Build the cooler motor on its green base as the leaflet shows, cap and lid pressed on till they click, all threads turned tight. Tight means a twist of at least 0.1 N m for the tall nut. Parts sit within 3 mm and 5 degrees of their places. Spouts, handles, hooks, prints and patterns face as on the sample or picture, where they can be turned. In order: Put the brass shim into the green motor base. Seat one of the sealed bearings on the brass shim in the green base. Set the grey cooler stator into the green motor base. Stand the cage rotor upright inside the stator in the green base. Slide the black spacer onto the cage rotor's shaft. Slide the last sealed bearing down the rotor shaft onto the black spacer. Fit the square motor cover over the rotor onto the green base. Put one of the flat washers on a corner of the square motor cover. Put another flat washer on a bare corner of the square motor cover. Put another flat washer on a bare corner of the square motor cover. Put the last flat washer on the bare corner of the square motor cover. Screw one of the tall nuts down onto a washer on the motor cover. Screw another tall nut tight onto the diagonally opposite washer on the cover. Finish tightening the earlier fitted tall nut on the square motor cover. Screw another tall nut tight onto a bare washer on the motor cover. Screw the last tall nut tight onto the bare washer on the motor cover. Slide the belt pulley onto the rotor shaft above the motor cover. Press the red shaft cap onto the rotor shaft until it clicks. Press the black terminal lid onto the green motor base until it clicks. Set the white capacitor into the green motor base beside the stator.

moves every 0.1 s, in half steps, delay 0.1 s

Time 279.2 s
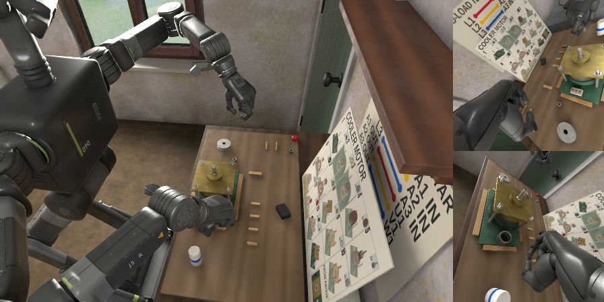C545 R489667348510599492560500580003t518534606i518558608m506545563r490542556l478542551e421615271 L505648434500600500427500568009t517470606i518436608m506457574r490460566l478461560e448602519

R474472547500462500500
R472472546500460500500
R472472546500460500500
R474474545501462502500
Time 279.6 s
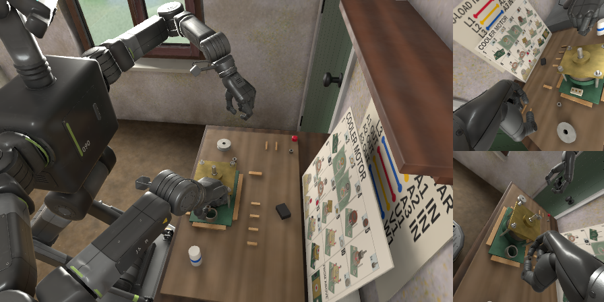C545 R485663356512599495540500592003t518534606i518558608m506545563r490542556l478542551e425613273 L505648434500600500427500568009t517470606i518436608m506457574r490460566l478461560e448602519

R474472547501462502500
R474472547500460500500
R472472546500460500500
R474474545500460500500
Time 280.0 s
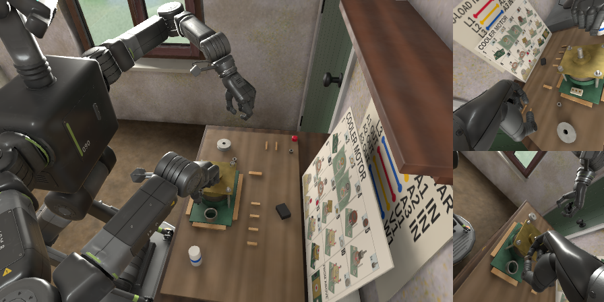C545 R479657367512599499510500599003t518534606i518558608m506545563r490542556l478542551e431612277 L505648434500600500427500568009t517470606i518436608m506457574r490460566l478461560e448602519

R475478543502462501500e532492526
R479490536502462501500
R484506525500464500500
R490518512500470500500
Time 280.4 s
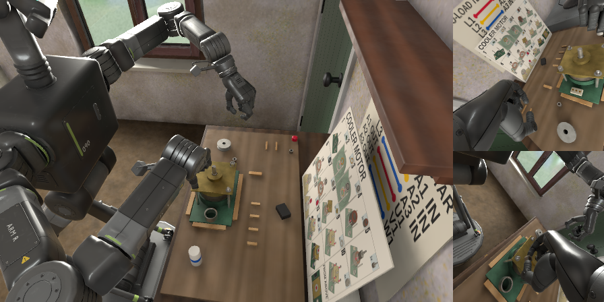C545 R475654375512599502484500599003t518534606i518558608m506545563r490542556l478542551e438611283 L505648434500600500427500568009t517470606i518436608m506457574r490460566l478461560e448602519

R494522505500476500500
R496518501500484500500
R496510499500492500500
R496504499500496500500
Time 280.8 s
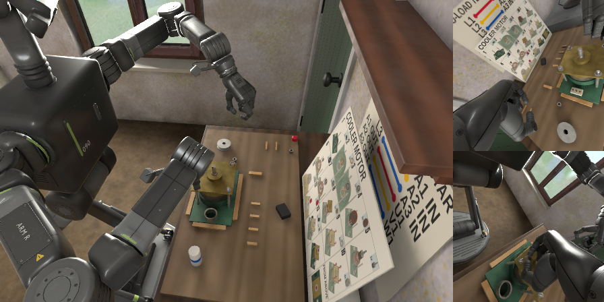C545 R474658376511599504469500595003t518534606i518558608m506545563r490542556l478542551e441615286 L505648434500600500427500568009t517470606i518436608m506457574r490460566l478461560e448602519

R498502499
R498500499500498500500
hold
R498498499
